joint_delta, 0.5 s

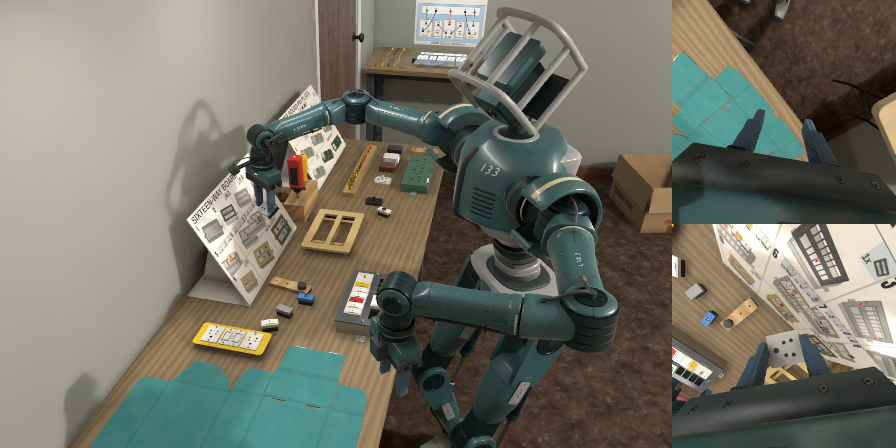R joints 98 51 -105 68 -82 83 -10, 555 -392 214, 2 1 -100, 43 -90 0, 44. L joints 95 65 -98 103 -88 87 -133, 444 333 211, -1 -1 -100, -16 99 -1, 53. Torso joints 470. Base. Camera 759 1053 1047, -23 -82 -53, -96 29 -2

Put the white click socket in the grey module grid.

R501501500502499499501487 L500500500500500501500499 B506485559
